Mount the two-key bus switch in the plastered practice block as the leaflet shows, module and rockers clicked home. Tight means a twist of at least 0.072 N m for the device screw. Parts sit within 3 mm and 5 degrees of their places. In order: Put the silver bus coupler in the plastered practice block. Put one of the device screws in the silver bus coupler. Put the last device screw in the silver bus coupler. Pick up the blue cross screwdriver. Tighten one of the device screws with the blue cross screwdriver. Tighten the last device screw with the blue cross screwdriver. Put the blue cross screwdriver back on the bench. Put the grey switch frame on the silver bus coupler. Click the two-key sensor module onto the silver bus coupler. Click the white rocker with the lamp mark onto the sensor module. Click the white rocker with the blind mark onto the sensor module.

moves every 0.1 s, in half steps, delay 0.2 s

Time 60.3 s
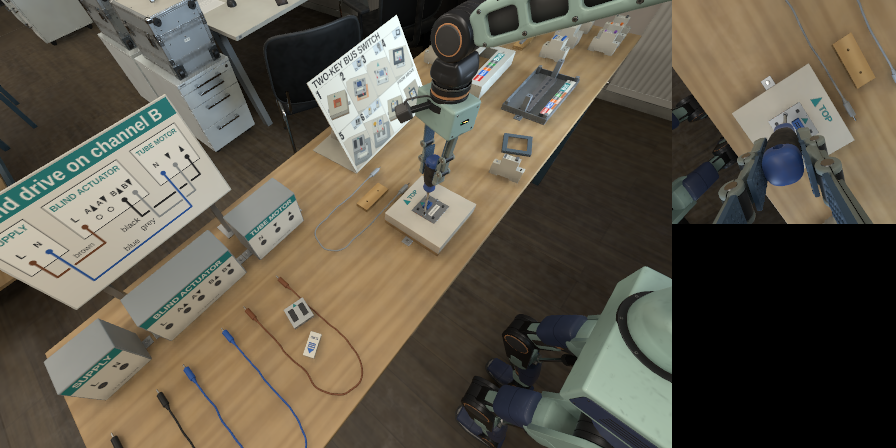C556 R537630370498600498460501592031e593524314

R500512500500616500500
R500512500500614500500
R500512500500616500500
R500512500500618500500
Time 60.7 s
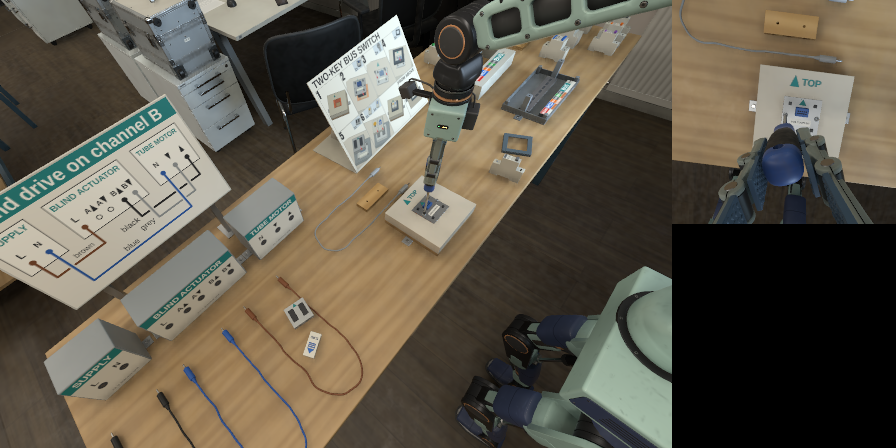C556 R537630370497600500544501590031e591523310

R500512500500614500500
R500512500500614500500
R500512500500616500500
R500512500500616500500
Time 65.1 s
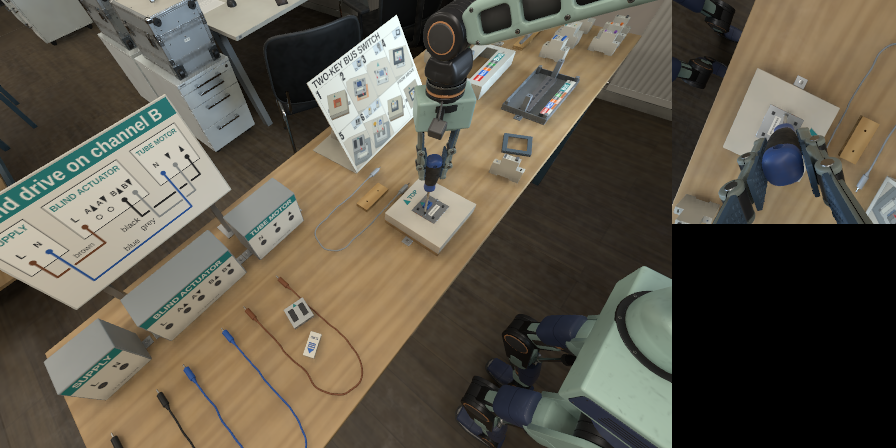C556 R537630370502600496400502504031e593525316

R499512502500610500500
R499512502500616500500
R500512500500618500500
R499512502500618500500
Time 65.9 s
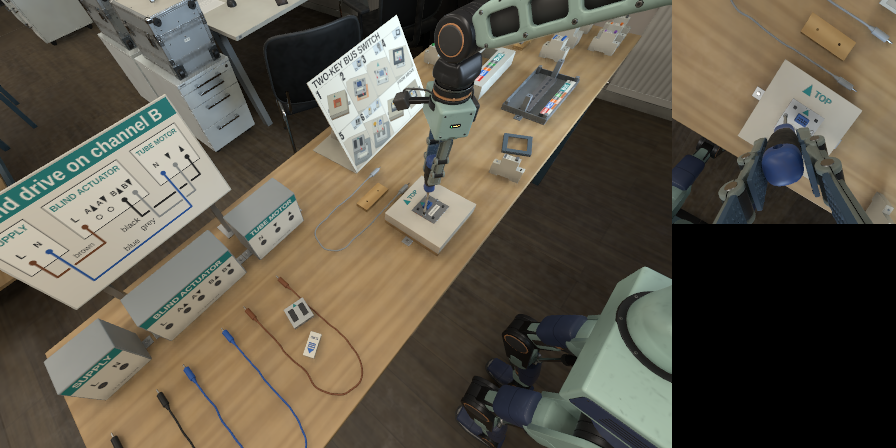C556 R537630370496600499501501600031e591523311

R500512500500618500500
R500512500500618500500
R500512500500616500500
R500512500500616500500
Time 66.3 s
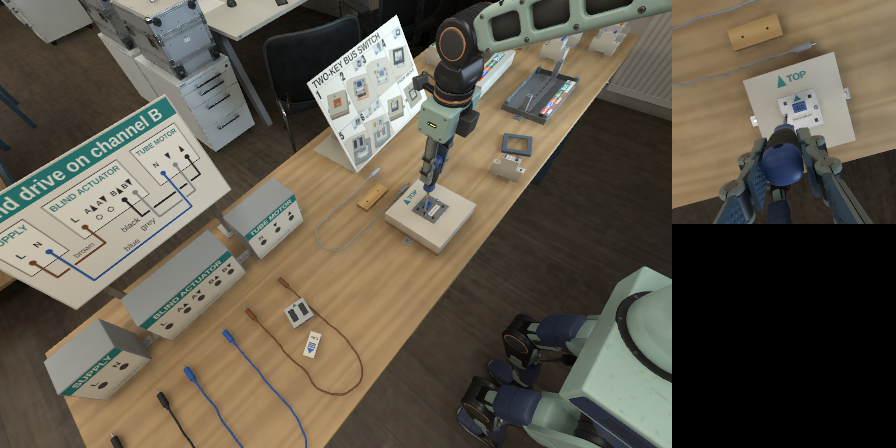C556 R537630370496600502578501563031e589523308

R498512499500618500500e474504484
R498512499500618500500
R498512499500618500500
R498512499500614500500
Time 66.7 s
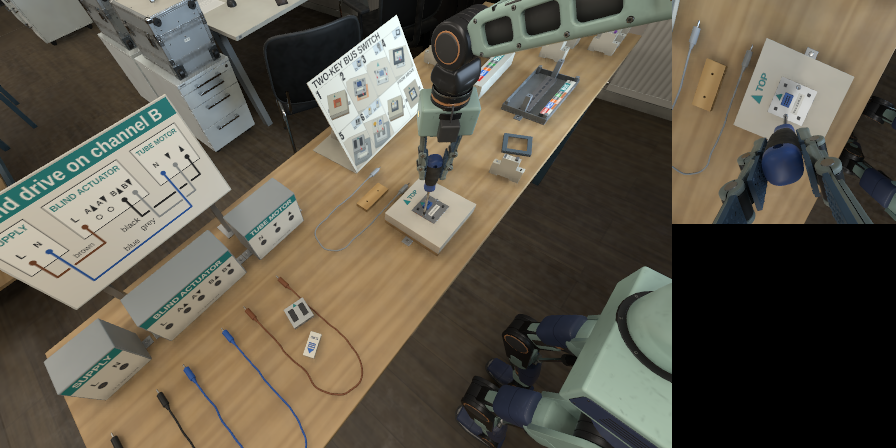C556 R537630370499600504600501492031e585523304

R498512499502616501500
R498510499502616501500
R497510500502616501500
R497508500502606501500
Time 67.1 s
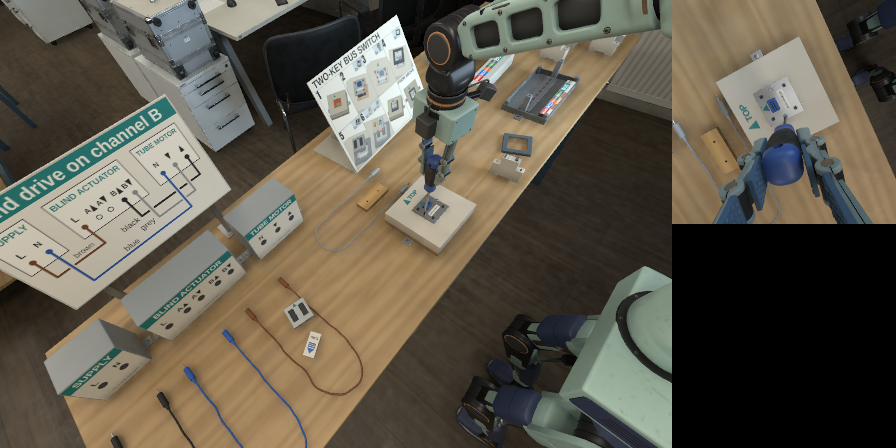C556 R537630370503600503548501412031e580525302

R497496500502562501500
R499484502502506501500
R499482502502450501500
R501488498499406502500
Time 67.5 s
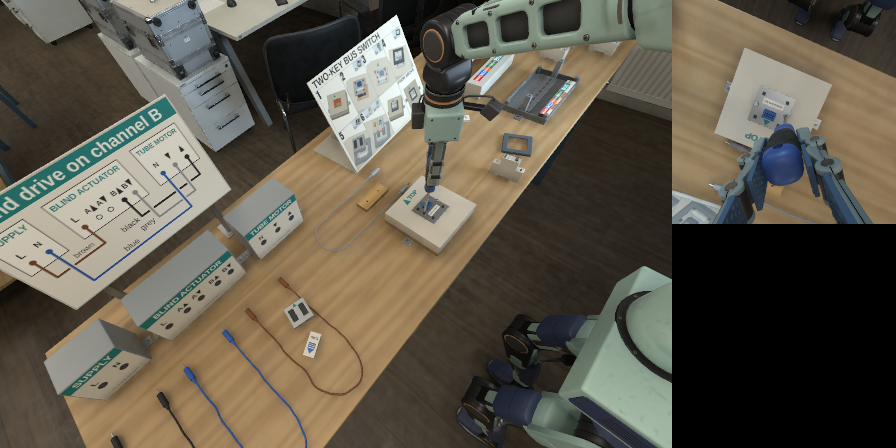C556 R537630370504600501491501400031e576526300

R502494501500388500500
R500492503500386500500
R500490500500386500500
R500490500499388502500
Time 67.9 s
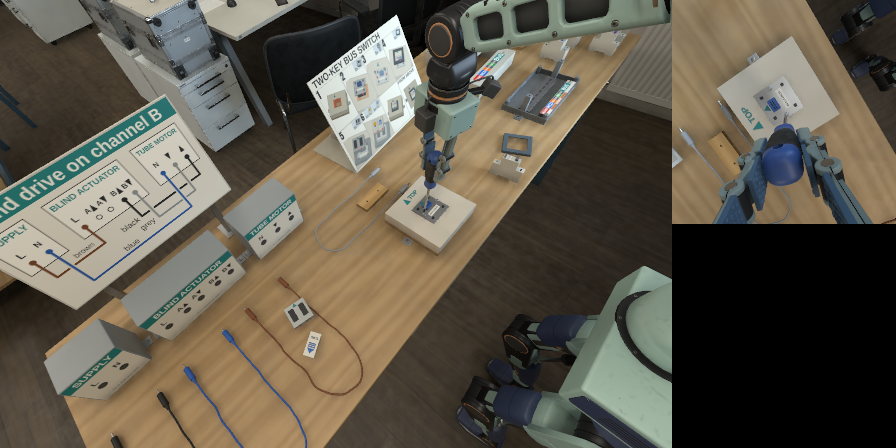C556 R537627370502600504558502419031e581524301

R500488500499386502500
R500490500500384500500
R500492500500384500500
R499492502500386500500
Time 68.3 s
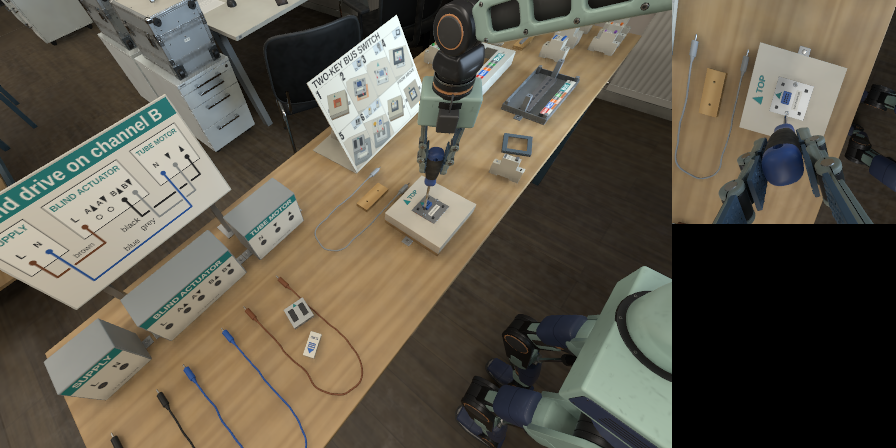C556 R537625370498600504600502492031e587522303

R499494502500384500500
R500498500500386500500
R498500499500382500500
R498500499500384500500
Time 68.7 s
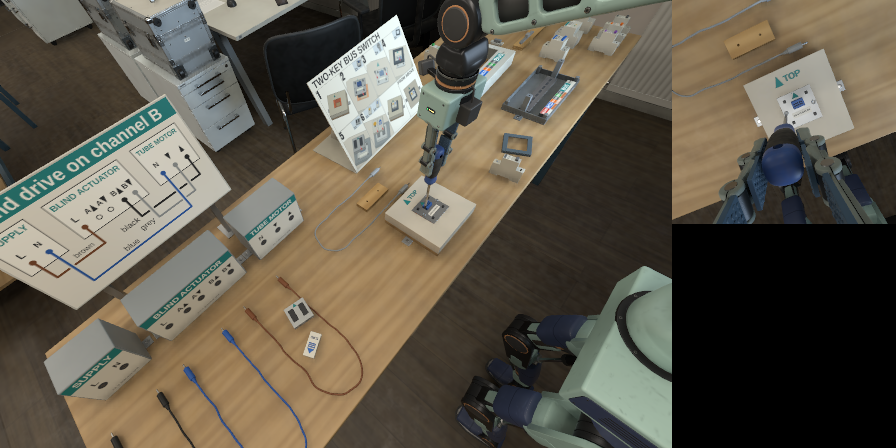C556 R537623370496600502571501571031e590522305

R498500499500386500500
R500500500500384500500
R500500500500384500500
R500500500499386502500e498504512
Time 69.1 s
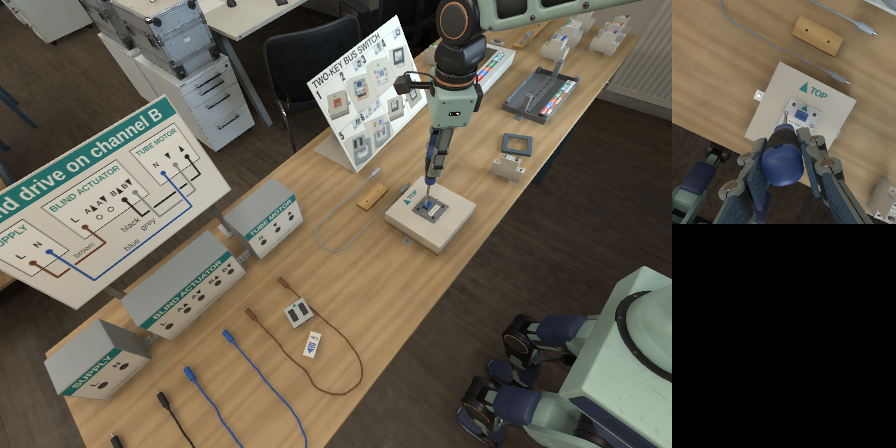C556 R536623370497600498491501600031e592522308

R500500500499386502500
R500500497500384500500
R501500498502384501500
R500500500500392500500
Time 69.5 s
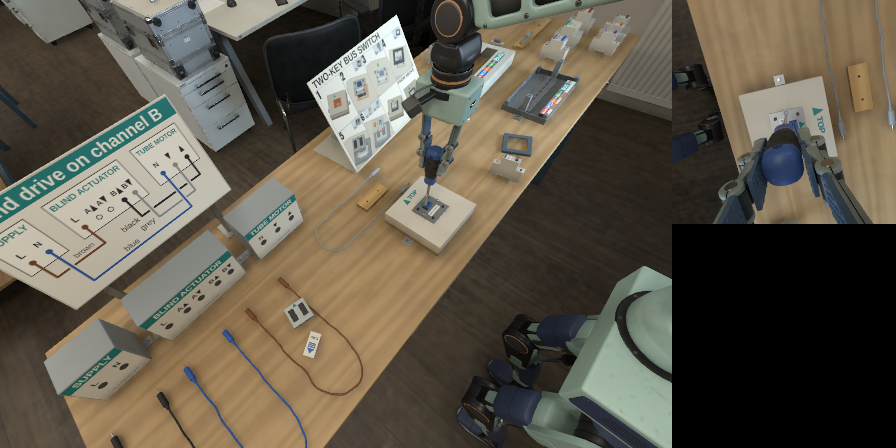C556 R537623370499600496418502557031e592523311

R500500500500436500500
R500500500500478500500
R501498498499496502500
hold
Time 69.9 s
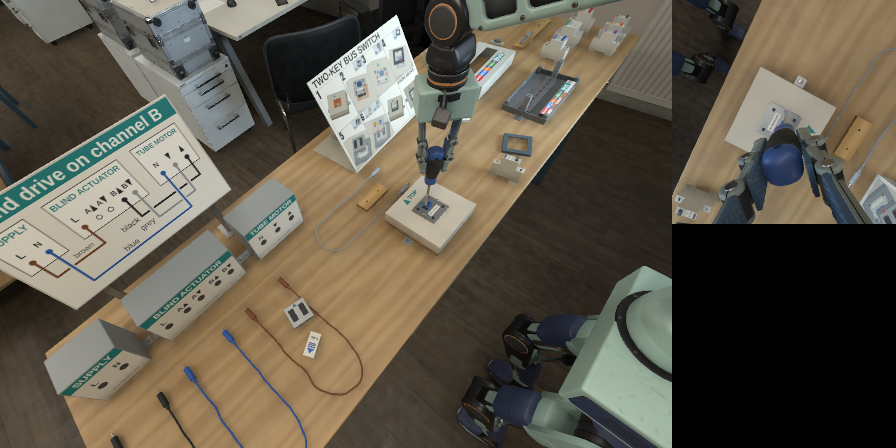C556 R536624370502600497400502499031e593523313

R500500500500500500500
R500504500
R500518500500508500500
R500532500498514499500
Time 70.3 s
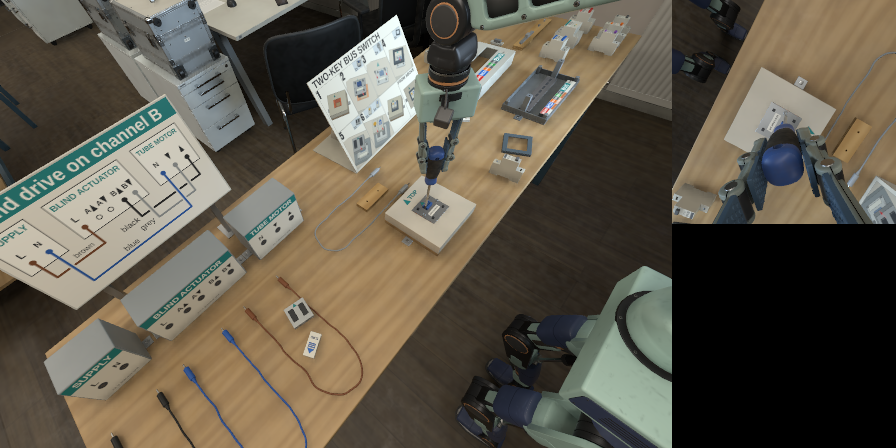C556 R537624370501600496400501497031e593523313

R500538500498510499500
R500534500500512500500
R500518500502550501500
R500512500500592500500
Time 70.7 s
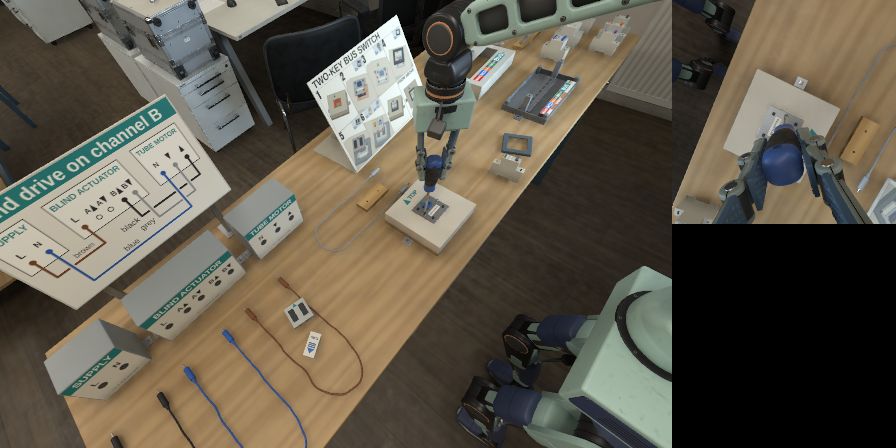C556 R536630370501600496400502504031e591525315

R499512502498610499500
R499512502498616499500
R498512499500616500500
R498512499500616500500
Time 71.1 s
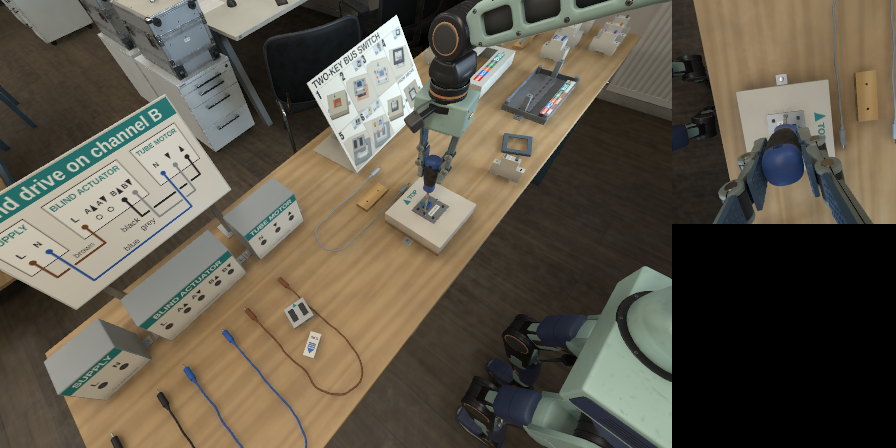C556 R537630370499600496418501558031e591524314

R498512499500614500500
R500512500500616500500
R500512500500614500500
R500512500498616499500
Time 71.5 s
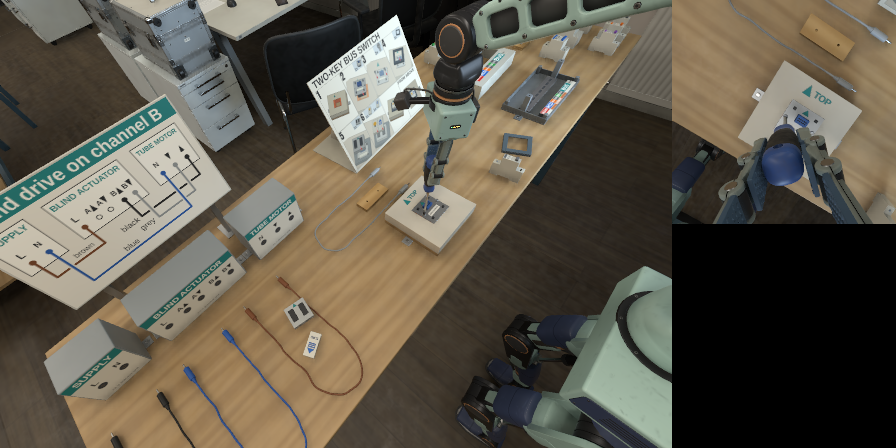C556 R537630370496600499492501600031e590523310

R500512500498618499500e479502481
R500512500500616500500
R498512499500614500500
R498512499500616500500
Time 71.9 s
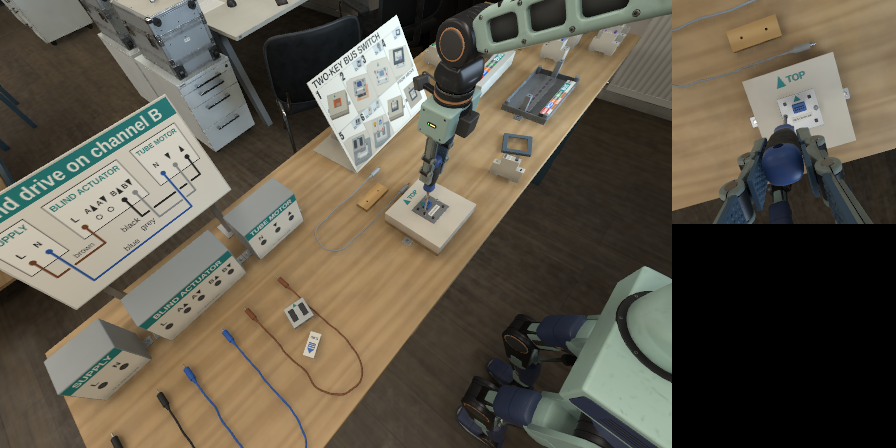C556 R537630370496600503578501563031e587523306

R498512499500618500500
R498512499502616501500
R498512499502616501500
R498512499502618501500
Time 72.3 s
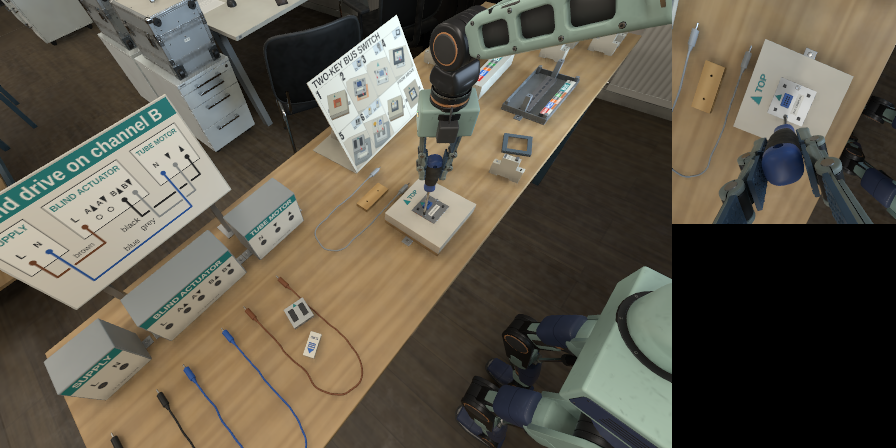C556 R537630370500600505598501481031e583524303

R497512500502614501500
R497512500502614501500
R497512500502618501500
R497510500503606500500e466516485
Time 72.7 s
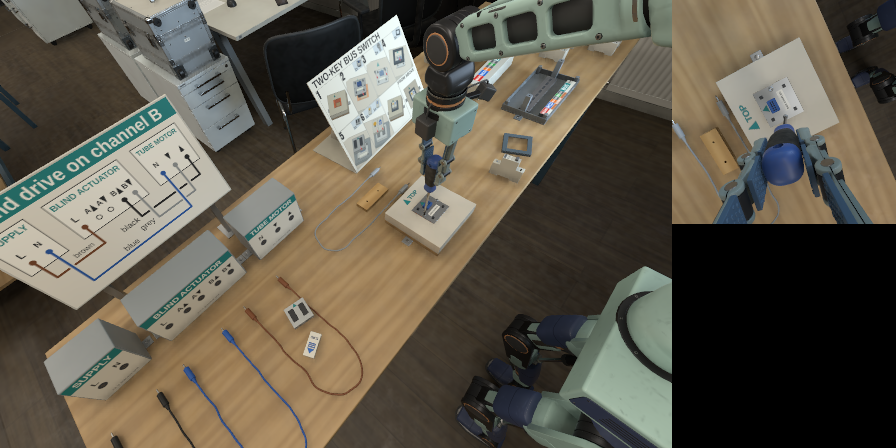C556 R537630370504600503548501412031e578525300

R497498500503560500500
R499486502503506500500
R500482503502448501500
R500488500500404503500
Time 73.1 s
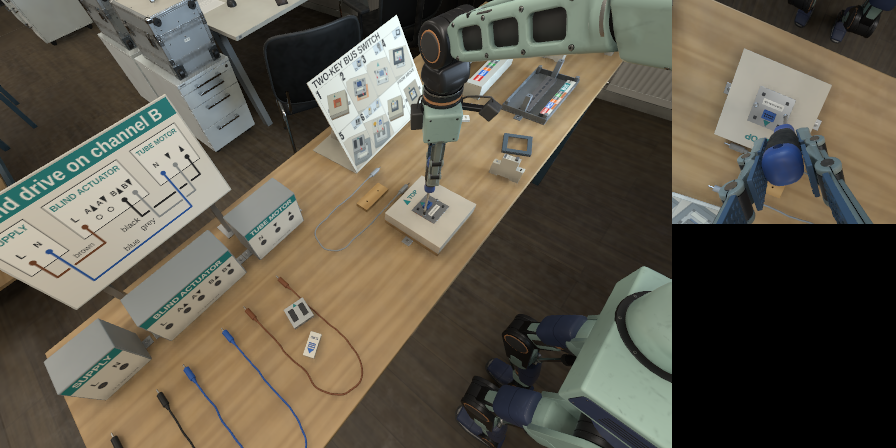C556 R537630370505600501491501400031e572528298

R500494500499390502500
R500492500500384500500
R500488500500386500500
R500488500500384500500
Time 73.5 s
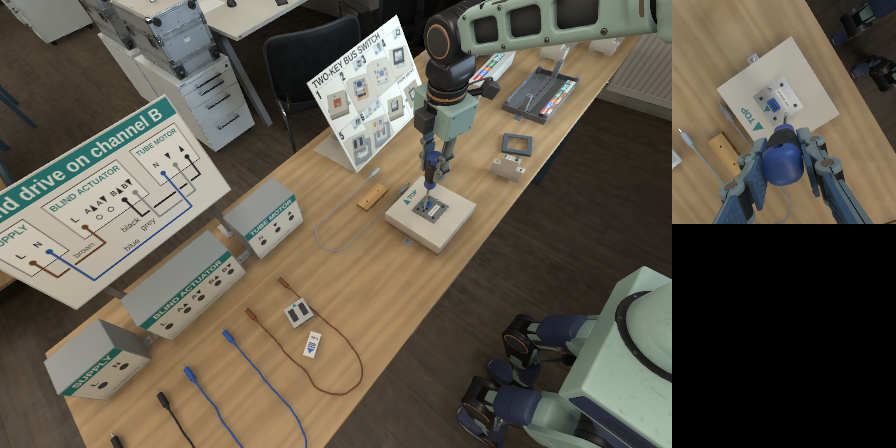C556 R537628370503600503549502413031e578525299

R500490500499386502500
R500490500500386500500
R499490502500386500500
R499492502500384500500
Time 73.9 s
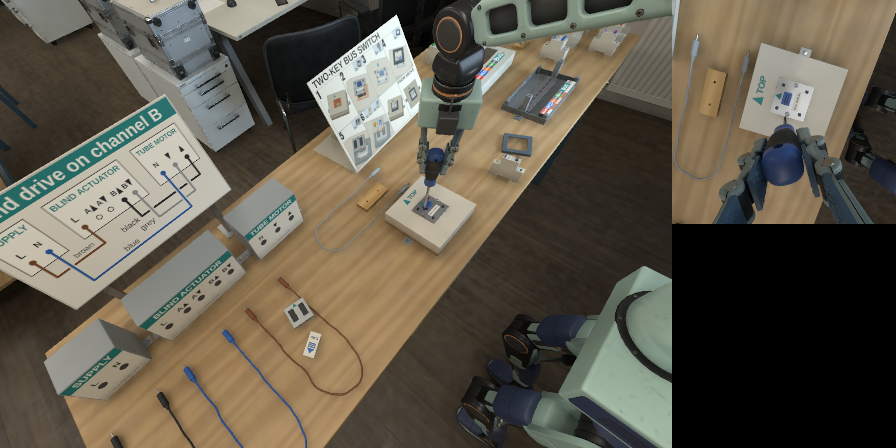C556 R537625370498600505600502491031e585522301

R500496500500386500500
R500498500500384500500
R498500499500384500500
R498502499500386500500
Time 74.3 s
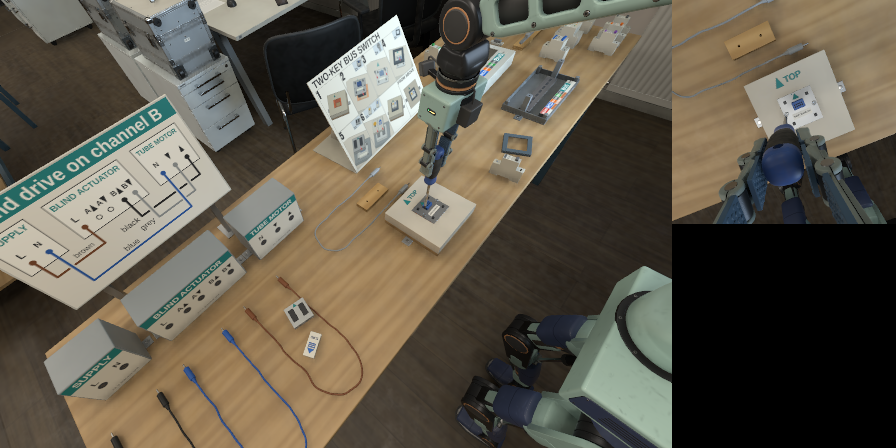C556 R537624370496600502570501571031e589522303

R500500500500386500500
R500498500500386500500
R500500500500384500500e497504513
R500500497500382500500
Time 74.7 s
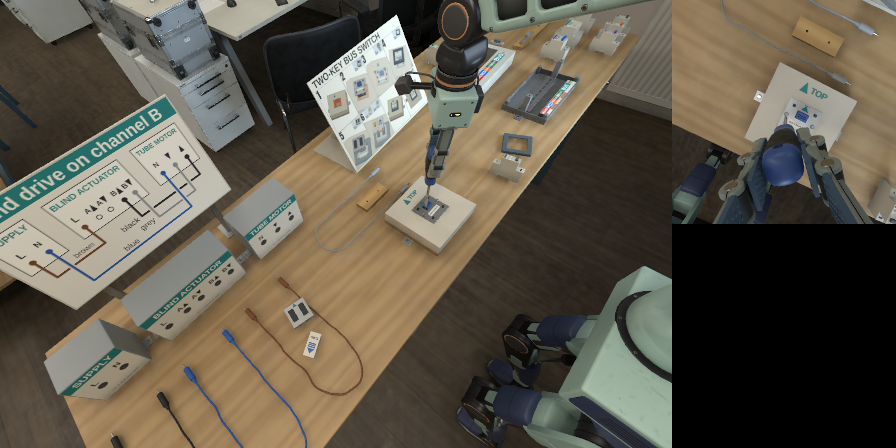C556 R537624370496600498491501600031e591522307

R498500499500384500500
R500500500500384500500
R502500501499386502500
R500500500499392502500
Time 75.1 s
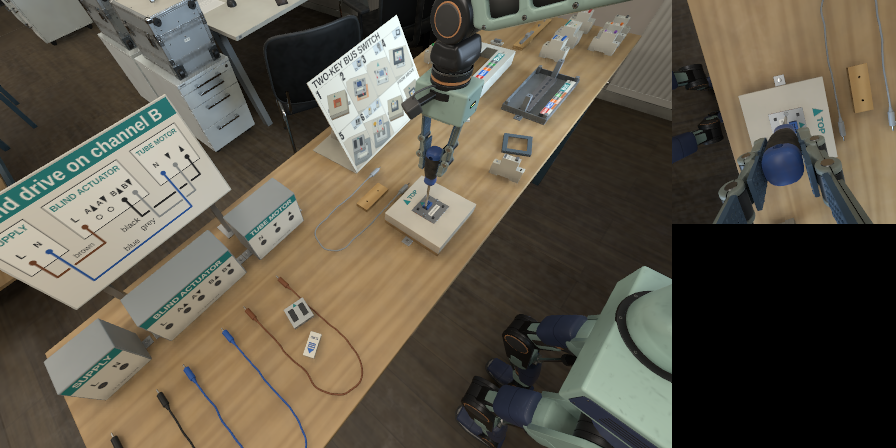C556 R536624370499600496417502556031e591523310

R501500498500432500500
R501500498500478500500
hold
hold
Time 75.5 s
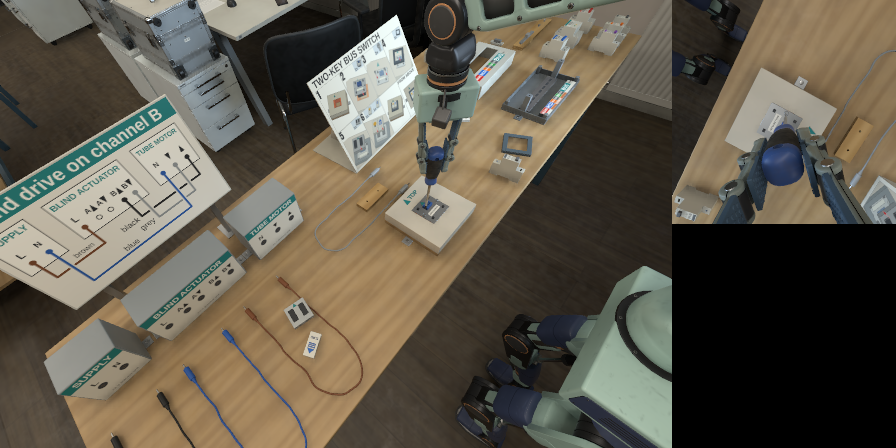C556 R537624370502600496400502497031e591524313

R500518500500508500500
R500534500500512500500
R498538499499508502500
R500532500500510500500
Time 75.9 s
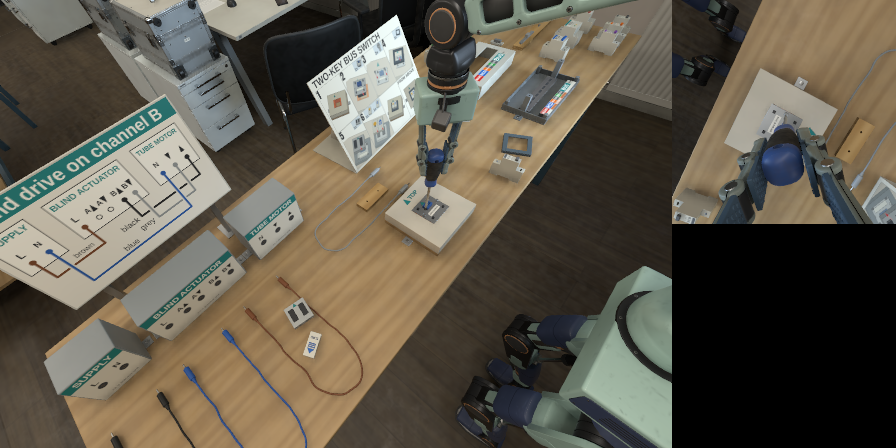C556 R537627370502600495400502500031e591524313

R500518500500544500500
R500512500500584500500
R499514502498602499500
R499512502498604499500
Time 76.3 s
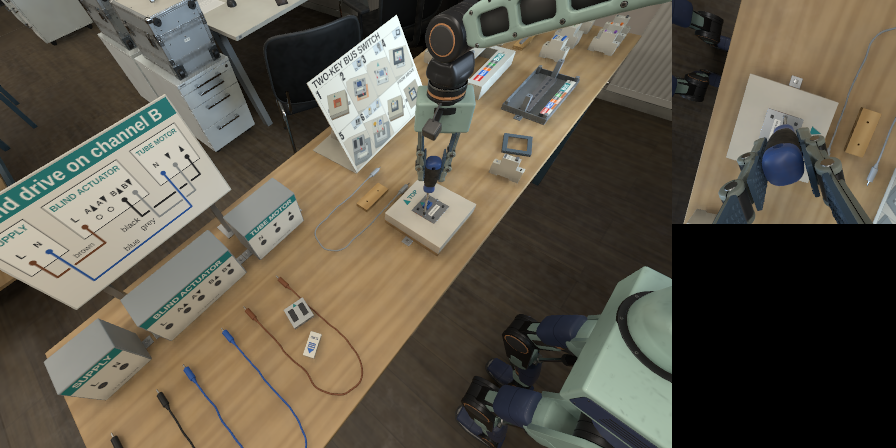C556 R537630370499600495403501525031e590525314

R500512500498604499500
R500512500500606500500e488498480
R498512499500606500500
R498512499498606499500
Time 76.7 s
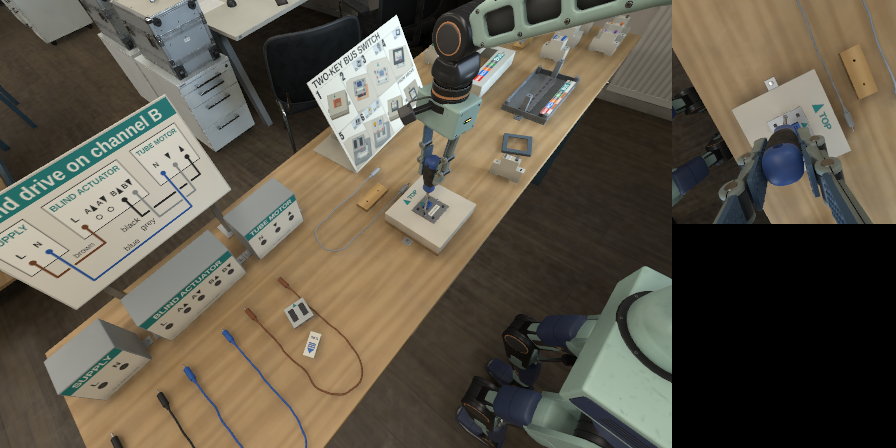C556 R537630370496600496449501586031e589524312

R500512500498606499500
R500512500500608500500
R500512497500606500500
R501512498500606500500
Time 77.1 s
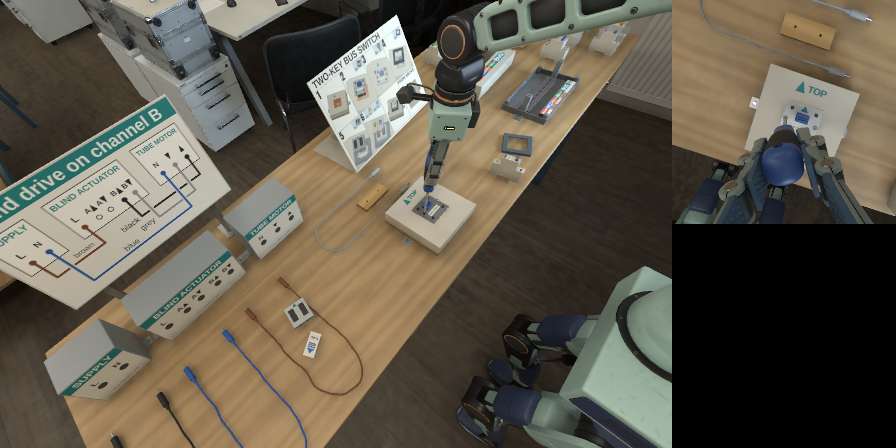C556 R537631370495600501525501597031e587523307

R500512500497606500500
R500512500497606500500
R498512499499608502500
R500512497499598502500
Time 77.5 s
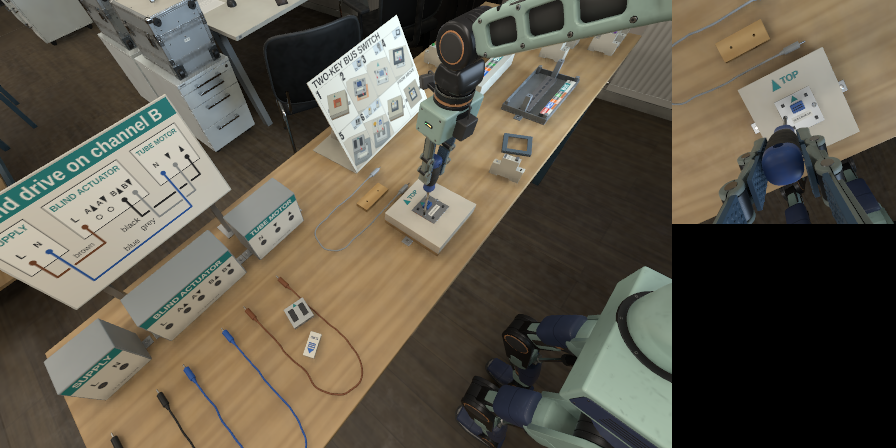C556 R537631371497600504586501550031e585523304

R498512499499562502500
hold
hold
R498512499499506502500
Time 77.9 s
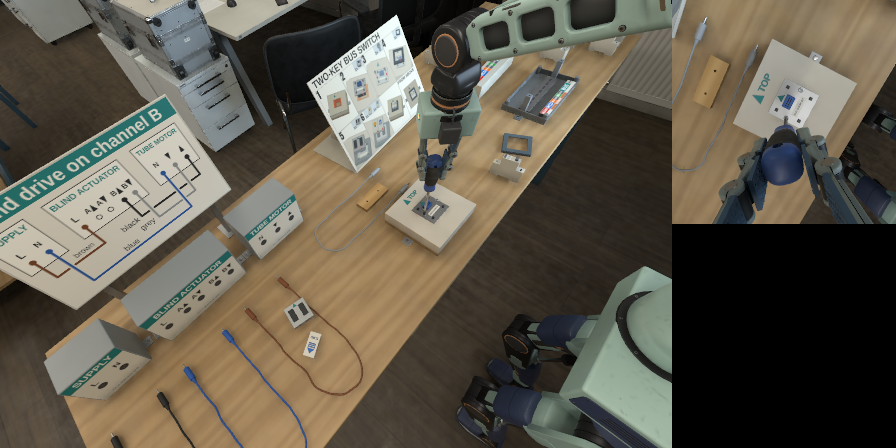C556 R537631370499600506600501499031e582524301

hold
hold
R498498499500500500500
R498484499500494500500
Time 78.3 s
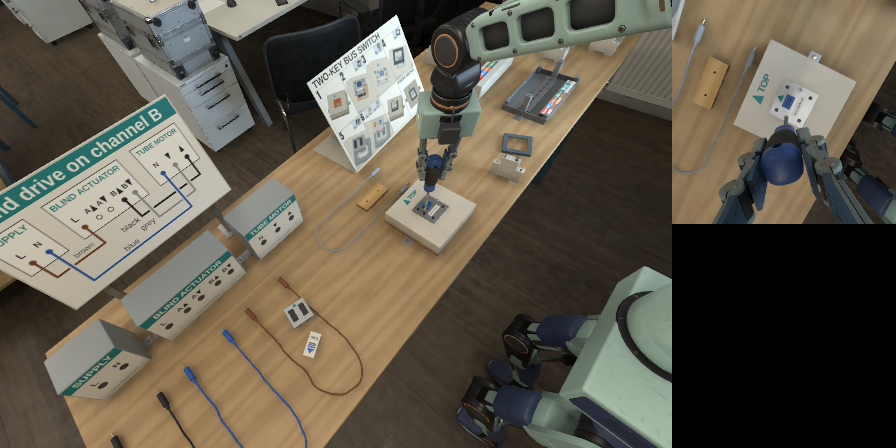C556 R537631370499600506600501497031e582524301

R502466501499486502500
R505456504497474500500
R508470509498446499500
R508492512498420496500
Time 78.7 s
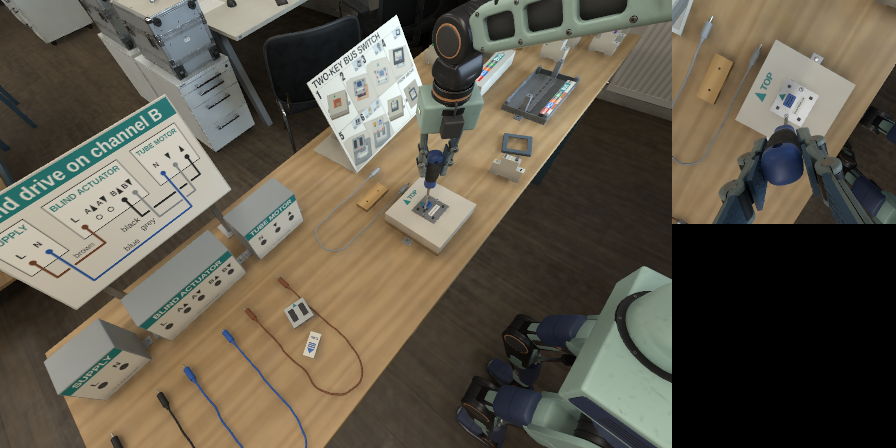C556 R537626370499600505600501505031e584523300

R513500513497408498500
R514500514497402498500
R513498516498400499500e503502515
R513500516498398499500
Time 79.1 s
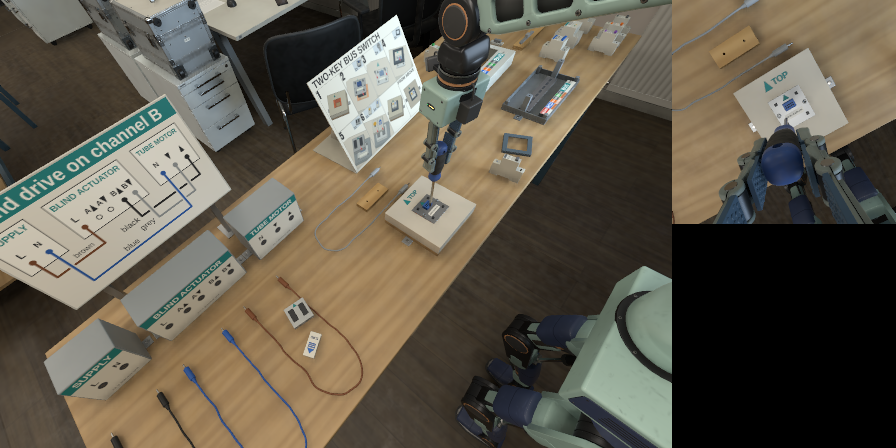C556 R539624372499600503585500553031e587522303

R513500513497402500500
R514500514497402500500
R513500516499400502500
R512500514498400503500
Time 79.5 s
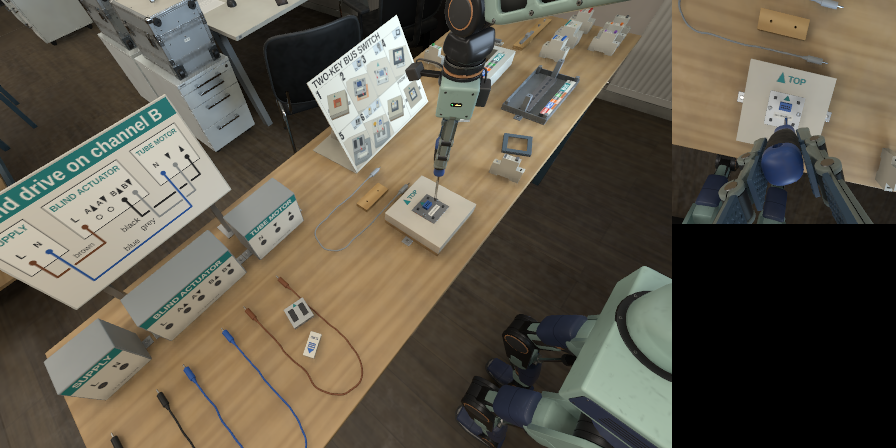C556 R542623376498600499516501599031e588523307

R513498513498402503500
R513498513499412504500
R510500510499430504500
R508500506500452503500
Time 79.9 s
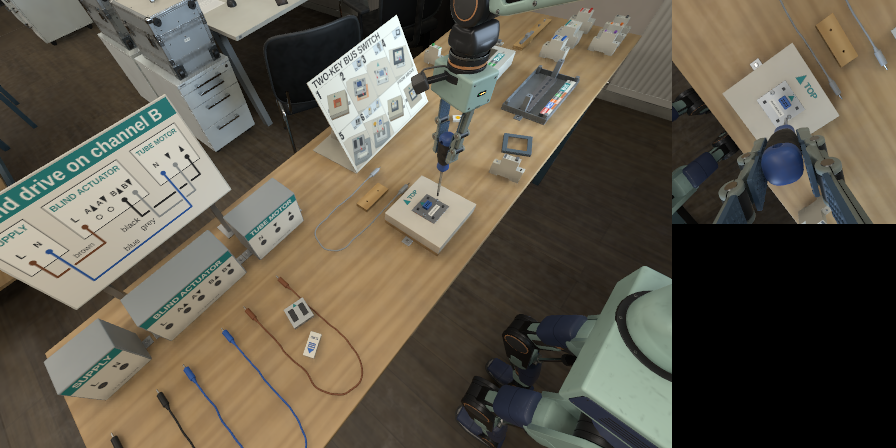C556 R545623379498600496446502584031e590523312

R505500504500474500500
R500500500500490500500
R500500500
hold
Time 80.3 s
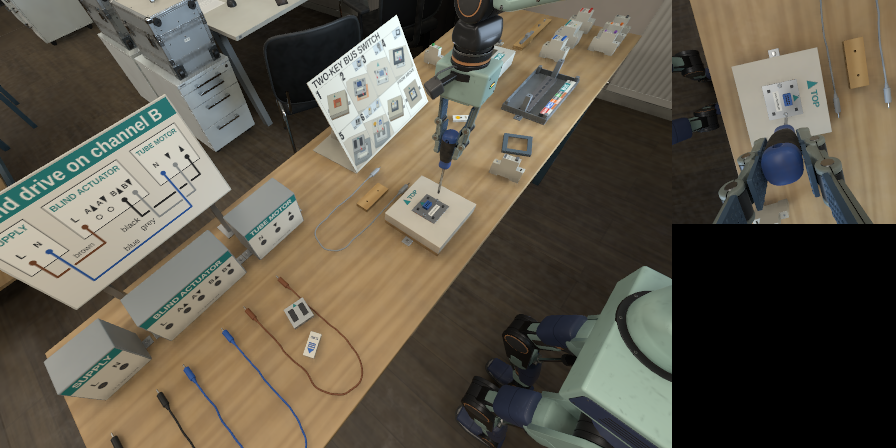C556 R546623381498600495422501563031e592524314

hold
hold
R500518500499496502500
R503536500496494502500
R503542500
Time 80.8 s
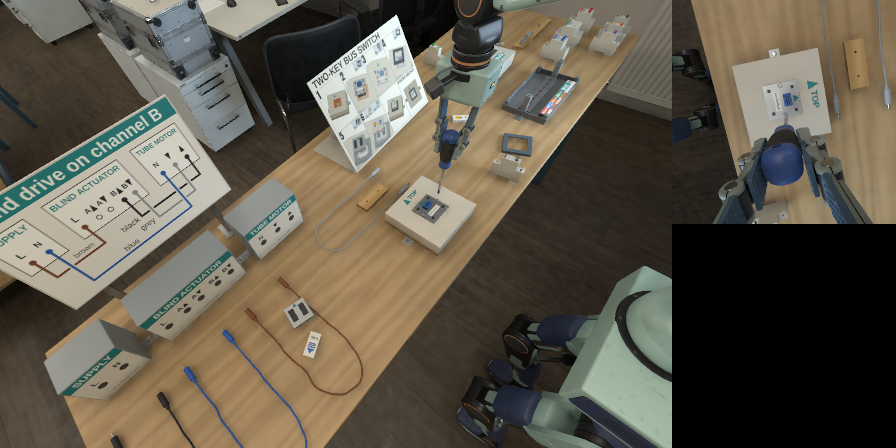C556 R546623381498600495422501563031e592524314

R500532500499506502500
R498518499500546500500
R498514499500590500500
R498514499498610499500e486498479
